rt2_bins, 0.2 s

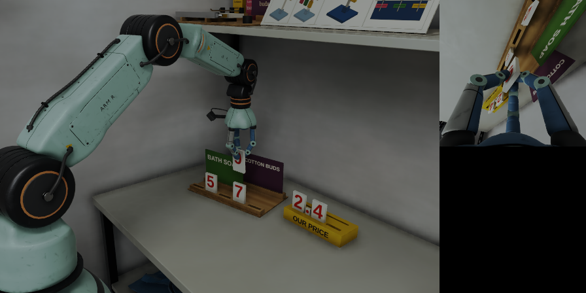R 632 -42 1026, 2 0 -100, 98 -17 2, 3, tips 0 -14 146, 6 5 145, -5 5 146. Base. Camera -326 -604 1451, 78 52 -34, 55 -83 0

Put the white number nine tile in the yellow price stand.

0 125 91 125 129 126 124 248 128 128 128 128 128 128 128 128 128 128 128 128
